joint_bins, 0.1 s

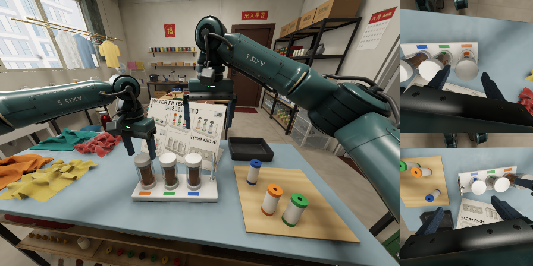R joints 109 16 -74 74 -77 115 -117, 476 -67 277, 0 0 -100, 0 100 0, 110. L joints 110 33 -95 88 -73 96 -146, 493 149 170, 0 -1 -100, 35 94 0, 72. Torso joints 295. Base. Head -5 28. Camera 120 -8 432, 88 -8 -46, -9 -100 0

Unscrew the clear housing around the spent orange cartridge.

128 128 128 128 128 128 128 255 125 129 127 131 126 125 129 167 128 128 128 128 128 128
